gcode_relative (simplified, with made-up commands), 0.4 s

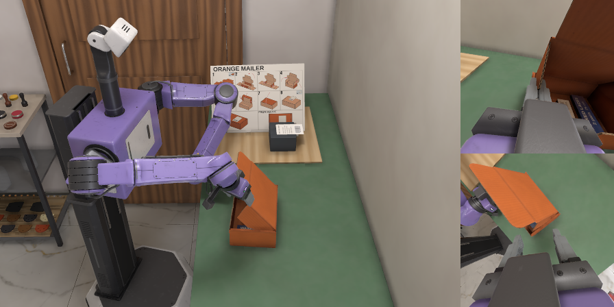R 534 -182 1056, 12 48 -87, 95 -32 -5, 62. L 505 73 906, 98 15 -12, 15 -99 2, 6. Base. Camera 804 -1181 2000, -23 77 -60, 96 26 -3

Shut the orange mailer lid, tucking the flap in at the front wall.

T1 G91 G1 X9.5 Y69.6 Z-0.4 A-1.9 B3.2 C14.0 S73.4
T2 G91 G1 X0.0 Y0.0 Z0.0 A0.0 B0.0 C0.0 S0.2
